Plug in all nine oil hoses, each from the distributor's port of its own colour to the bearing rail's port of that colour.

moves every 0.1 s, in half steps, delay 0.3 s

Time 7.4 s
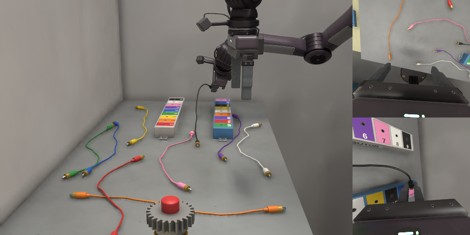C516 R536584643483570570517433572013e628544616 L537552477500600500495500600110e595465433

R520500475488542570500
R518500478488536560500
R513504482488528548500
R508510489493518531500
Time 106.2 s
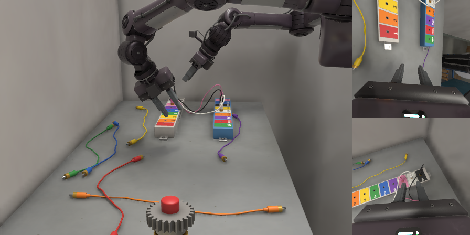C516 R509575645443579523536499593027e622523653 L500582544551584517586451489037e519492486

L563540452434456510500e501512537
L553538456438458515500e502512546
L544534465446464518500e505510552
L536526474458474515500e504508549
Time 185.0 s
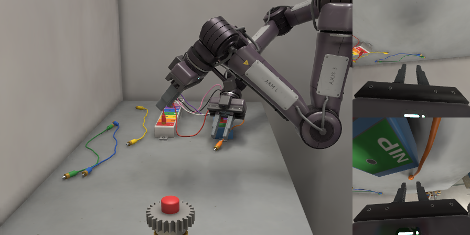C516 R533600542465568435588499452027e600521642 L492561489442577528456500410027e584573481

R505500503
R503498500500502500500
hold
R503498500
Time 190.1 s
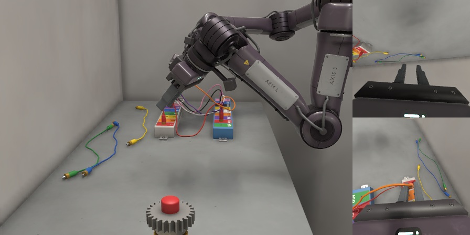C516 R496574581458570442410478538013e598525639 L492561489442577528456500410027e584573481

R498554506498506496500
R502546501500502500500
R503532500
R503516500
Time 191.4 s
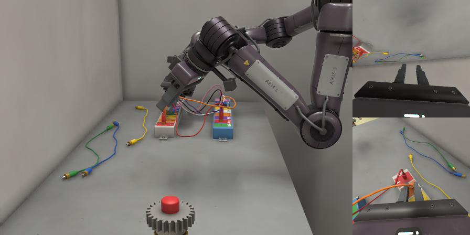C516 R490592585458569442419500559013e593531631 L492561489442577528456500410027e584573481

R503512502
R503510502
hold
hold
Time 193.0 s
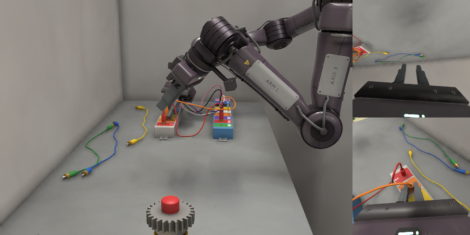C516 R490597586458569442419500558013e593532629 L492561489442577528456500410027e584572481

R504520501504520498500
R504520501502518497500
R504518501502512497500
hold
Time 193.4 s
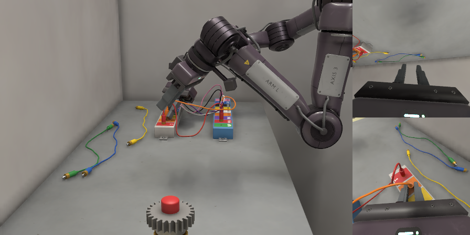C516 R490597586452570446425499566014e596535631 L492561489442577528456500410027e584572481

R503516500
hold
hold
R503506500500484497500
R503496500498472499500
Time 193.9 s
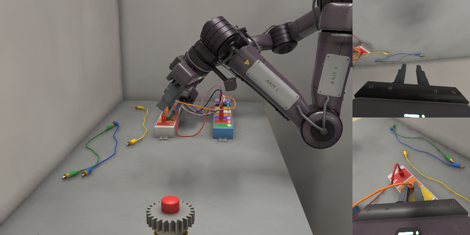C516 R490597586450570449428499569013e598536631 L492561489442577528456500410027e584572481

R503494500500480500500
hold
hold
R503494500499500502500
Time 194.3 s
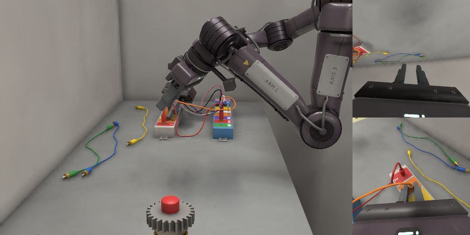C516 R490597586458570442419501559013e593532629 L491562489442577528456500410027e584573481

hold
hold
R503496500499500502514
R503498500
hold
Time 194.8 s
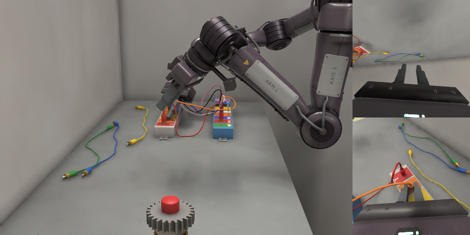C516 R490597586458570442419500559013e593532629 L492561489442577528456500410027e584573481

hold
hold
hold
hold
hold
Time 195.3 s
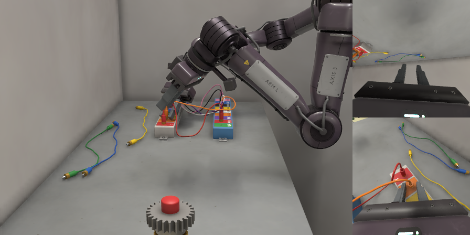C516 R490597586457569442419500559027e593533629 L492561489442577528456500410027e584572481

R504494501496500502500
R504490498495500504500
R504488498495500504500
R503490500495500504500
hold
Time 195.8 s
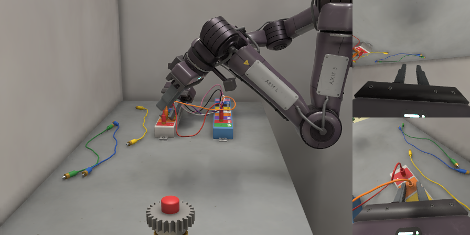C516 R490596586457568441419500559027e594533630 L492561489442577528456500410027e584573481

hold
hold
R504498498500500500473
hold
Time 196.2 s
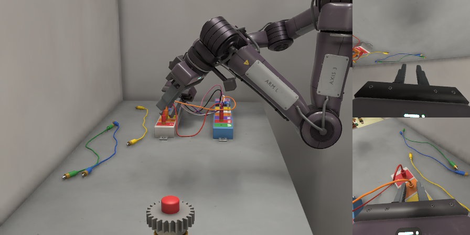C516 R490595586455565439419500559027e595534630 L492561489442577528456500410027e584573481

hold
hold
hold
hold
hold
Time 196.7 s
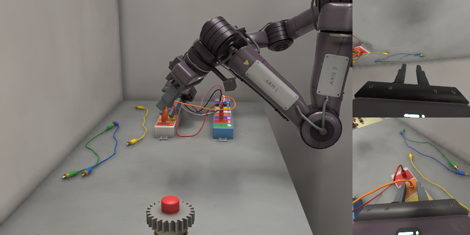C516 R490595585456565439419500559016e595534630 L492561489442577528456500410027e584573481

hold
R504500498505498496500
R502502497509498494500
R504502498506500495500
hold
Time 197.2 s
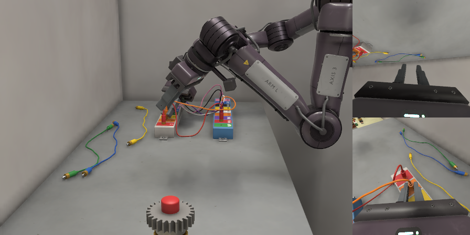C516 R490595585456566439419500559013e595534630 L492561489442577528456500410027e584573481

hold
hold
R506508499501496498500
R504514501501492498500
R506518502502488497500
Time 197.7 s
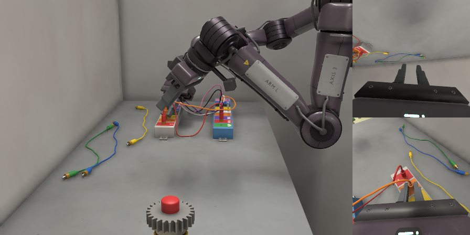C516 R490595585457569442419500559013e593532630 L492561489442577528456500410027e584573481

R506518502502486497500
R507520500502484497500
R506518502502484497500
R506514502
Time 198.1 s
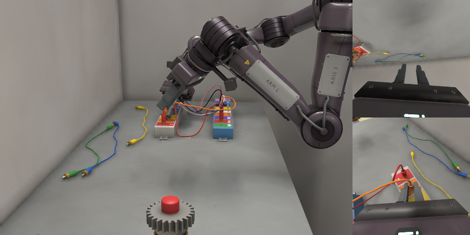C516 R490596585462569439415500553013e590530627 L492561489442577528456500410027e584572481

R506512502504498498500
hold
hold
R506504499500518500500
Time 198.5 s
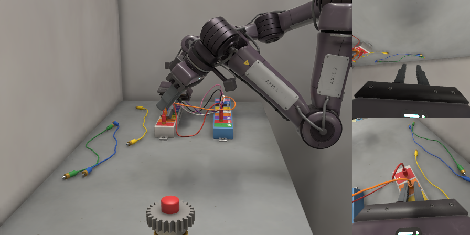C516 R490596585468570436411500545013e584525622 L492562489442577528456500410027e584572481

R506496499500532500500
R504494501499524502500
R504494501497508500500 L504496501500500500500
L504498498
hold
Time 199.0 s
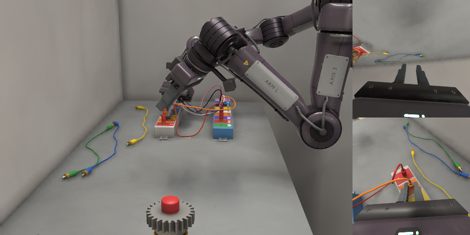C516 R490596585459570442418499557013e593533629 L492562489442577528456500410027e584573481

R506494499500500500514
R504496498
R504498498
hold
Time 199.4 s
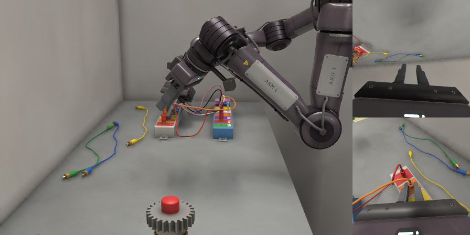C516 R490596585458570442419500559013e593533629 L492561489443577528456500410027e584573480

hold
hold
hold
hold
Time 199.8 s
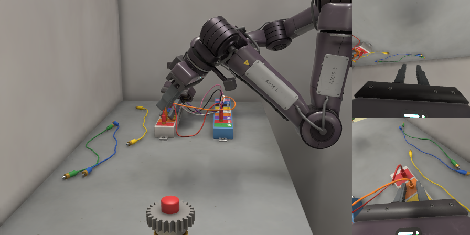C516 R490596585458570442419500559027e593533629 L492561489442577528456500410027e584572481

hold
R515476518
R528454534e524484539
R539436549e535476551
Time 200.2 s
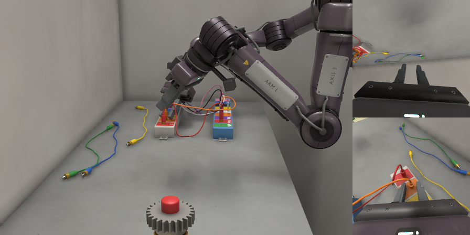C516 R490596585458570442419500559027e593533628 L492561489442577528456500410027e584572481

R544428555
R543428554
R537438548
R528454534
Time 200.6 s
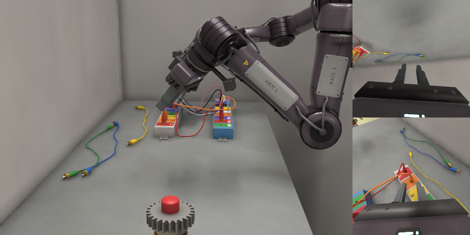C516 R497584595458570442419500559027e601529639 L492561489442577528456500410027e584573480

R518470520
R509486509
hold
hold
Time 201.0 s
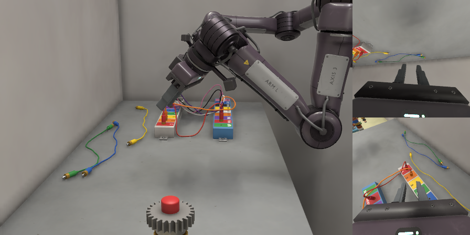C516 R503574602458570442419500559027e606526644 L492561489442577528456500410027e584573480

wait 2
B500500501
R503498500 B503498509
B507494524
B512490541
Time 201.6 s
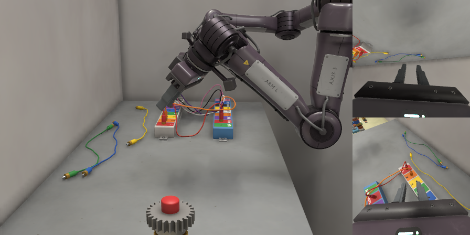C516 R503573603458570442419500559027e607525645 L492561489442577528456500410027e584573480

B517487554
B520486562
B521485566
B520486564
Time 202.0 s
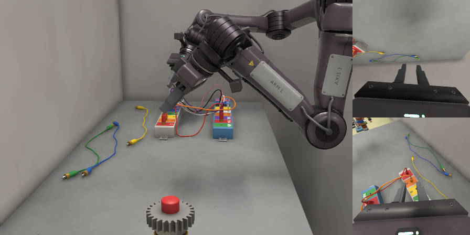C516 R495573595463570438414500551027e597525646 L494561480440577523464500407027e586573480

B517487557
B514490546
B509493532
B504497515
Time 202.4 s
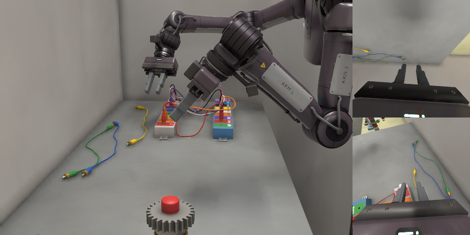C516 R478573576476570432406500533027e569525646 L500561464437577511483500401027e590573481

hold
hold
R502504497506486516500 B500500501
R497512493513470531500
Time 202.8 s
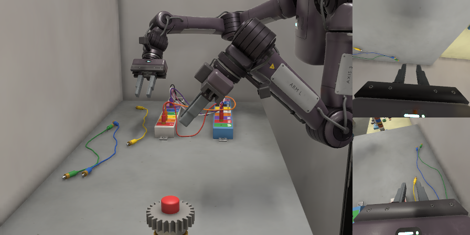C516 R473573567482570431403500526027e555525644 L504561457436577506491500400027e593573482

R494516491518458544500
R495518489519450553500
R499520487524446556500
R499518487525442559500
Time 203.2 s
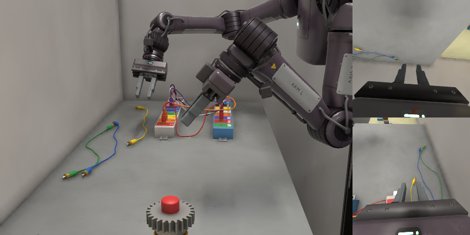C516 R473575566481571432402484510027e554524643 L504561456436577506491500400027e593573482

R496518488525440559500
R496522488526440557500
R496522488529438557500
R496522488530438555500
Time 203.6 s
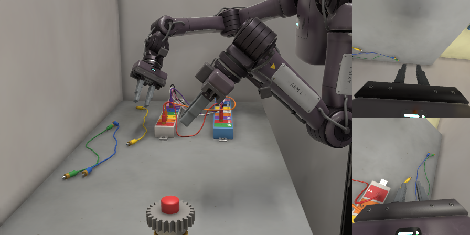C516 R471580563477574437428444460027e553521643 L504561456436577506491500400027e593573482

R496520488528438554500
R498520489529436552500
R498520489530436551500
R496518488530436551500
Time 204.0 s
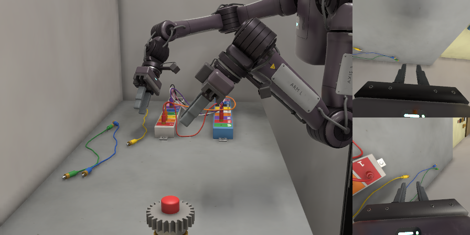C516 R470585560474577442482437424027e550518641 L504561456436577506491500400027e593573482

R496520488530434551500
R496520488530436548500
R497520490531440543500e483476476
R499518492528444539500e483476476
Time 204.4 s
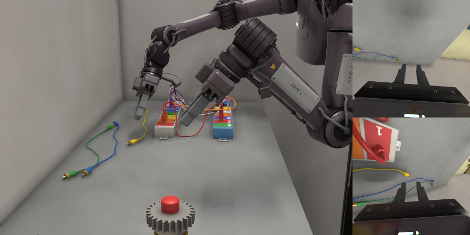C516 R469589558472580446536457417027e548514639 L504561456436577506491500400027e593573482

R497512493521456529500
R501508496515470520500
R501502498508484510500
R503500500502494504500
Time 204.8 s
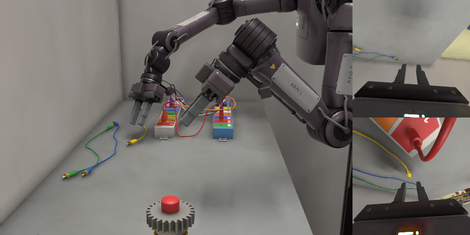C516 R468594555470582451580494440027e544509633 L504562456436577506491500400027e593573482

hold
hold
R499518494500500500500
R492536490500498500500
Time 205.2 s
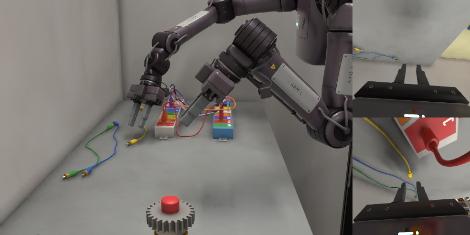C516 R467595555469582452584500446027e543508633 L504561456436577506491500400027e593573482

R490542486
R491540489500498500500
R496532492
R498522496
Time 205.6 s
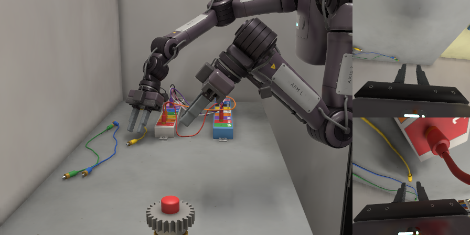C516 R466601553470582451585500447027e542512628 L504561456436577506491500400027e593573482

R501512498
R502506501
hold
hold
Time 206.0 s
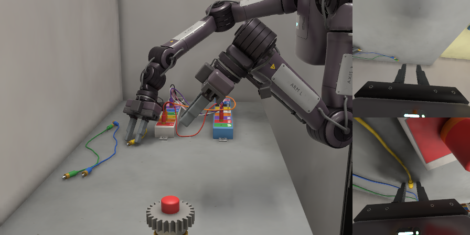C516 R465607551470582451585500448027e541515624 L504561456436577506491500400027e593573482

hold
R503502500500500500473
hold
hold
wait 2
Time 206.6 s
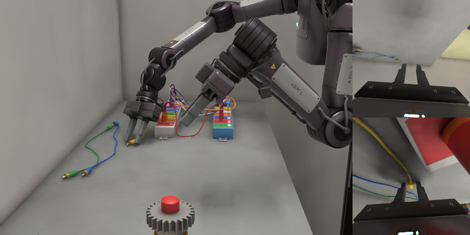C516 R465607551470582451585500448027e541515624 L504561456436577506491500400027e593573482

hold
hold
hold
R505476506498504496500
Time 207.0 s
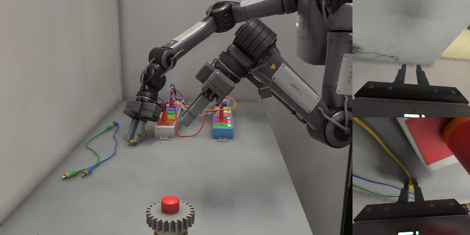C516 R465607551470582451585500448013e541515624 L504561456436577506491500400027e593573482

R510450514495508494500
R512432521489518485500
R519430525481528472500
R519432528474540460500
R520440531470550452500
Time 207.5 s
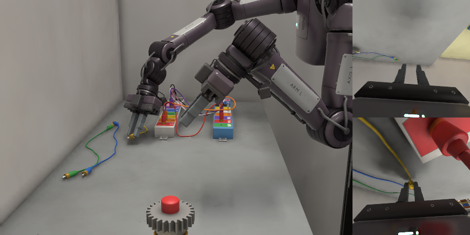C516 R466600553471582450583495444013e542513627 L504562456436577506491500400027e593573482

R520446531472552446500
R520446531471552443500
R521448532474552440500
R525456534475552438500
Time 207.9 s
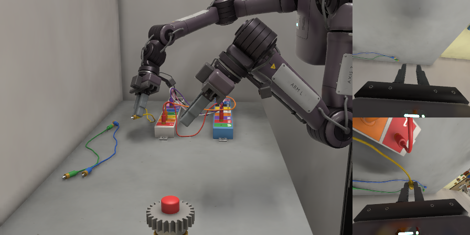C516 R469587559479579443553460425013e546510637 L504561456436577506491500400027e593573482

R527466538479550436500
R528476544480550435500
R532486549483548434500
R535494554485546434500
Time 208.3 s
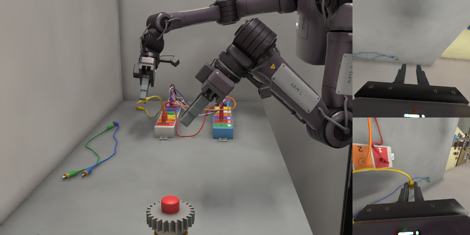C516 R474576568491574433490432427013e550511643 L504561456436577506491500400027e593573482

R535496554487544432500
R535500554489544429500e502496501
R535500551491542430500e497482505
R533502550494538432500e496472502
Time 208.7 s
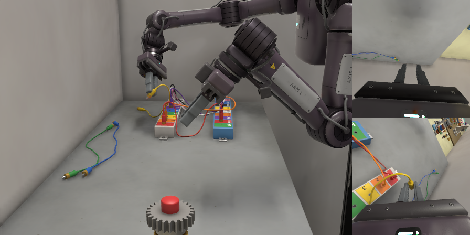C516 R480574578500568427440441445013e553513646 L504561457436577506491500400027e593573482

R528510544497532442500e489478495
R523520533498524454500e488486489
R518536520499514470500e484498481
R510546510500508483500
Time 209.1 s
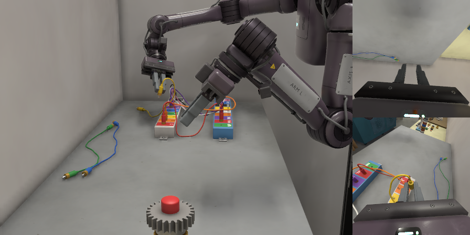C516 R487575591511560420404485475013e554510649 L504561457436577506491500400027e593573482

R506546502
R506538499
R503526500
R503514500
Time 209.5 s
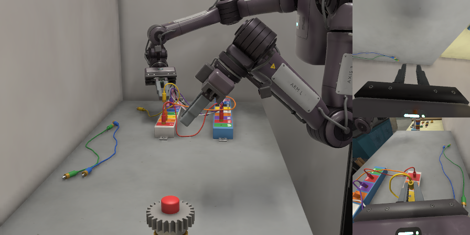C516 R489584594514557419402500483013e551512645 L504561457436577506491500400027e593573482

hold
hold
hold
hold
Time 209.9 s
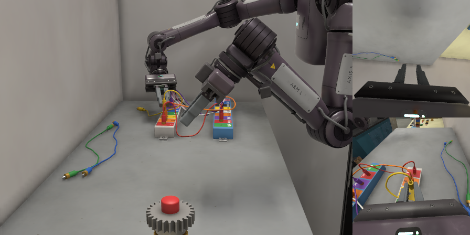C516 R489588594514557419402500483013e551513643 L504561457436577506491500400027e593573482

hold
R505498496
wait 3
R503484500
R503472500
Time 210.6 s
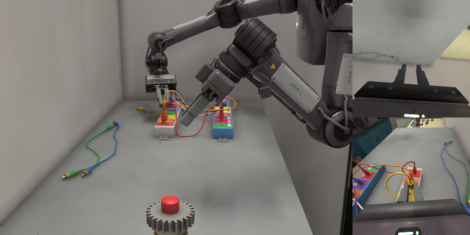C516 R490588593514557419402500483013e551513644 L504561457436577506491500400027e593573482

R506472499
R506478499
R504486498
hold
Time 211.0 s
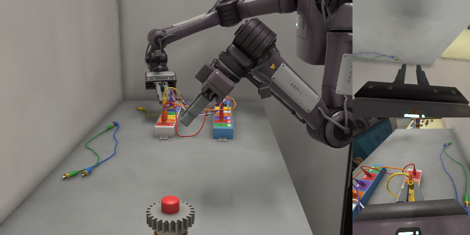C516 R490584594514557419402500483013e552512646 L504561457436577506491500400027e593573482

hold
hold
R506508499
R510520500
R508534499
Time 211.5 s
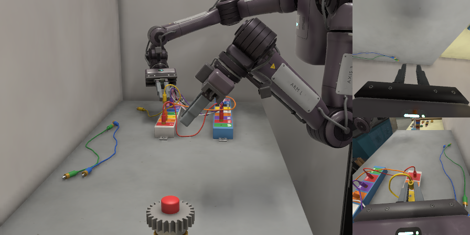C516 R490583593514557419402500483013e552511646 L504561457436577506491500400027e593573482

R506540499
R504532498
R501518498
R503510500
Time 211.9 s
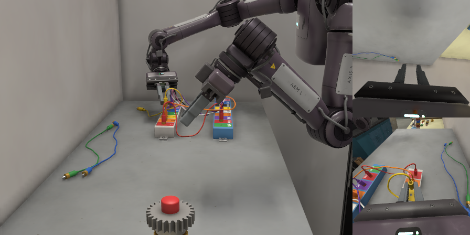C516 R490589593514557419402500482013e551514644 L504561457436577506491500400027e593573482

R506508499
R504512501
R503516502
R503516502503500500500
